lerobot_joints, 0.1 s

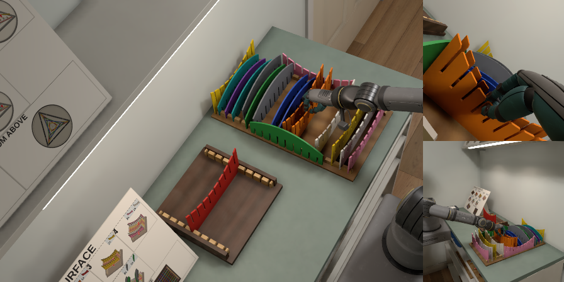R joints 104 73 69 111 -89 8 9, 480 -265 78, 34 0 -94, 94 1 34, 1, tips 13 31 105, 18 45 106, 3 46 105. Torso joints 579. Base. Camera 10 623 1453, 40 -40 -83, -83 -55 -14
{"j1.pos": 103.5, "j2.pos": 73.2, "j3.pos": 69.0, "j4.pos": 110.5, "j5.pos": -88.6, "j6.pos": 8.0, "j7.pos": 8.9, "grip.pos": 2, "thumb_x.pos": 12.8, "thumb_y.pos": 31.2, "thumb_z.pos": 105.0, "index_x.pos": 18.3, "index_y.pos": 44.6, "index_z.pos": 106.0, "middle_x.pos": 3.2, "middle_y.pos": 45.6, "middle_z.pos": 105.4, "t1.pos": 579.3, "forward.pos": 0.0, "left.pos": 0.0, "turn_left.pos": 0.0}

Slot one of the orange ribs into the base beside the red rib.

{"j1.pos": 103.6, "j2.pos": 73.3, "j3.pos": 69.0, "j4.pos": 110.5, "j5.pos": -88.5, "j6.pos": 8.0, "j7.pos": 8.7, "grip.pos": 0, "thumb_x.pos": 13.8, "thumb_y.pos": 44.5, "thumb_z.pos": 99.8, "index_x.pos": 17.3, "index_y.pos": 34.9, "index_z.pos": 101.9, "middle_x.pos": 4.2, "middle_y.pos": 41.6, "middle_z.pos": 103.4, "t1.pos": 579.3, "forward.pos": 0.0, "left.pos": 0.0, "turn_left.pos": 0.0}
